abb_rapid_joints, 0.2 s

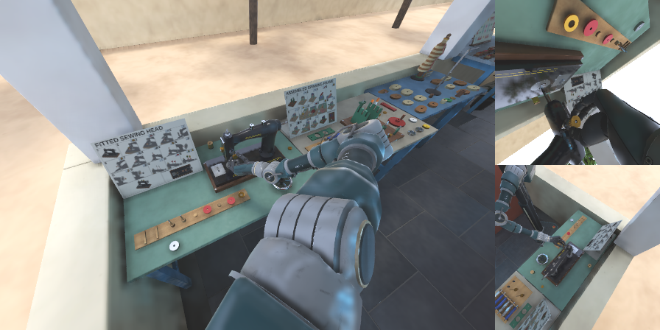R joints -35 76 -14 94 -95 -31 51, 444 -501 185, 86 -51 0, 44 74 -52, 17, tips 14 31 124, 24 62 126, 5 63 125, -10 41 57, -22 42 51. Torso joints 839. Base. Head -57 50. Camera 94 -70 796, 35 -53 -77, -84 -55 0
MoveAbsJ [-35.3,75.5,-14.4,94.4,-95.0,-30.7,51.3], vmax, fine, tool0;
g_MoveTo 16.8;
Set_thumb [13.6,30.8,124.5];
Set_index [24.2,62.2,125.7];
Set_middle [5.3,63.0,125.0];
Set_ring [-9.7,41.4,56.5];
Set_little [-21.9,41.7,51.5];
Set_torso [839.2];
Set_base [0.0,0.0,0.0];
Set_head [-56.7,50.1];

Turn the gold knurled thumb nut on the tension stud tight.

MoveAbsJ [-26.8,73.2,-24.6,87.0,-109.2,-44.0,78.9], vmax, fine, tool0;
g_MoveTo 2.1;
Set_thumb [17.2,52.3,117.0];
Set_index [22.2,49.5,121.4];
Set_middle [5.5,52.4,120.8];
Set_ring [-10.3,42.4,56.0];
Set_little [-21.8,41.6,50.6];
Set_base [0.0,-0.3,0.0];
